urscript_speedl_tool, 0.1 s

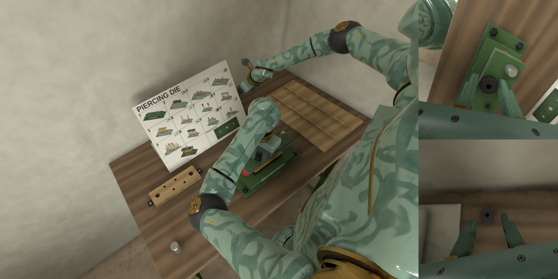R 71 724 838, -40 83 39, 70 0 72, 42. L 93 643 407, 0 100 0, -74 0 67, 34. Base. Camera 779, -9 79 61, 99 12 0

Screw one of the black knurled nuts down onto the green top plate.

speedl(in_tool([0.000, 0.000, 0.000, 0.00, 0.00, 0.00]), a=5) # right
rq_move(158) # right
speedl(in_tool([0.000, 0.001, -0.003, 0.00, 0.01, -1.96]), a=5) # left
rq_move(177) # left
set_base([0.000, 0.000, 0.00])
